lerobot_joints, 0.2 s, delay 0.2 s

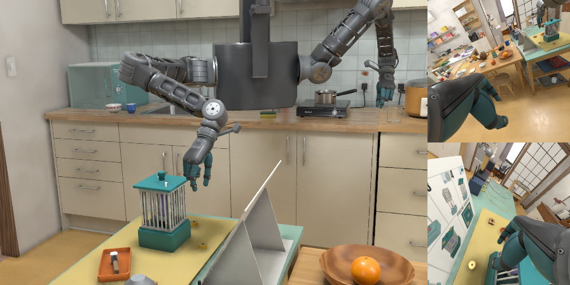R joints 104 46 -121 106 -123 77 -71, 573 -264 215, -2 -1 -100, 76 -65 -1, 22, tips 15 21 125, 15 73 126, 7 44 74, -10 40 66. L joints -17 147 -116 120 49 84 23, -17 546 332, -3 -17 -98, -99 17 0, 23, tips 15 -20 124, 15 -73 125, 7 -43 74, -10 -40 66. Torso joints 386. Base. Camera 1837 -311 644, -97 7 -23, 8 100 -3
{"right_j1.pos": 103.7, "right_j2.pos": 45.7, "right_j3.pos": -120.7, "right_j4.pos": 105.8, "right_j5.pos": -123.3, "right_j6.pos": 77.0, "right_j7.pos": -71.4, "right_grip.pos": 23, "right_thumb_x.pos": 15.0, "right_thumb_y.pos": 20.9, "right_thumb_z.pos": 124.7, "right_index_x.pos": 14.7, "right_index_y.pos": 72.7, "right_index_z.pos": 125.5, "right_middle_x.pos": 6.7, "right_middle_y.pos": 43.8, "right_middle_z.pos": 73.7, "right_ring_x.pos": -10.0, "right_ring_y.pos": 40.2, "right_ring_z.pos": 66.0, "left_j1.pos": -17.4, "left_j2.pos": 146.7, "left_j3.pos": -115.6, "left_j4.pos": 119.5, "left_j5.pos": 49.5, "left_j6.pos": 84.2, "left_j7.pos": 23.2, "left_grip.pos": 24, "left_thumb_x.pos": 15.0, "left_thumb_y.pos": -19.9, "left_thumb_z.pos": 124.4, "left_index_x.pos": 15.2, "left_index_y.pos": -73.0, "left_index_z.pos": 125.4, "left_middle_x.pos": 6.6, "left_middle_y.pos": -43.4, "left_middle_z.pos": 73.6, "left_ring_x.pos": -9.8, "left_ring_y.pos": -40.4, "left_ring_z.pos": 66.0, "t1.pos": 386.4, "forward.pos": 0.0, "left.pos": 0.0, "turn_left.pos": 0.0}

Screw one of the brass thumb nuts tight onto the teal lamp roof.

{"right_j1.pos": 91.2, "right_j2.pos": 39.9, "right_j3.pos": -125.3, "right_j4.pos": 97.0, "right_j5.pos": -133.5, "right_j6.pos": 67.1, "right_j7.pos": -63.1, "right_grip.pos": 23, "right_thumb_x.pos": 15.0, "right_thumb_y.pos": 20.4, "right_thumb_z.pos": 124.7, "right_index_x.pos": 14.6, "right_index_y.pos": 72.3, "right_index_z.pos": 125.5, "right_middle_x.pos": 6.6, "right_middle_y.pos": 43.9, "right_middle_z.pos": 73.8, "right_ring_x.pos": -10.0, "right_ring_y.pos": 40.2, "right_ring_z.pos": 66.1, "left_j1.pos": -17.2, "left_j2.pos": 146.7, "left_j3.pos": -115.7, "left_j4.pos": 119.5, "left_j5.pos": 49.4, "left_j6.pos": 84.1, "left_j7.pos": 23.3, "left_grip.pos": 24, "left_thumb_x.pos": 14.6, "left_thumb_y.pos": -19.8, "left_thumb_z.pos": 124.4, "left_index_x.pos": 15.1, "left_index_y.pos": -73.1, "left_index_z.pos": 124.8, "left_middle_x.pos": 6.6, "left_middle_y.pos": -43.2, "left_middle_z.pos": 73.2, "left_ring_x.pos": -10.4, "left_ring_y.pos": -40.1, "left_ring_z.pos": 65.7, "t1.pos": 386.7, "forward.pos": 0.0, "left.pos": 0.0, "turn_left.pos": 0.0}
